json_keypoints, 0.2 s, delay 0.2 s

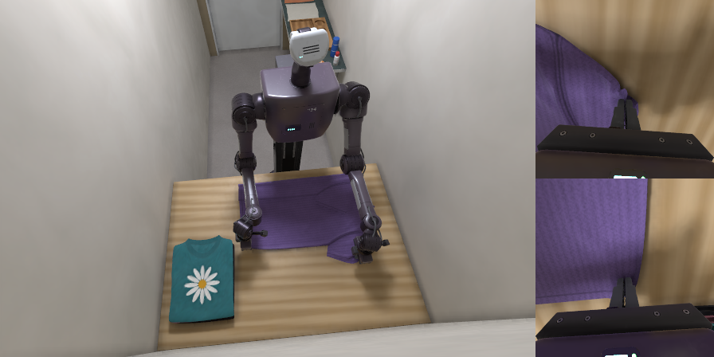R 473 -297 798, 0 0 -100, 100 -5 0, 2. L 606 202 803, 1 0 -100, 100 -5 1, 2. Base. Camera 860 -211 2075, -50 4 -87, 13 99 -3
{"right": {"points": [472.9, -296.6, 918.3, 462.3, -296.5, 798.3, 484.1, -297.5, 798.4]}, "left": {"points": [604.2, 201.5, 922.9, 616.6, 201.2, 803.0, 594.5, 202.2, 802.7]}, "base": [0.0, 0.0, 0.000]}

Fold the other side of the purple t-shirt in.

{"right": {"points": [468.3, -296.0, 929.1, 461.1, -295.8, 808.9, 481.1, -296.8, 809.4]}, "left": {"points": [594.1, 201.8, 951.8, 609.5, 201.1, 832.3, 589.5, 202.0, 831.4]}, "base": [0.1, 0.0, 0.000]}
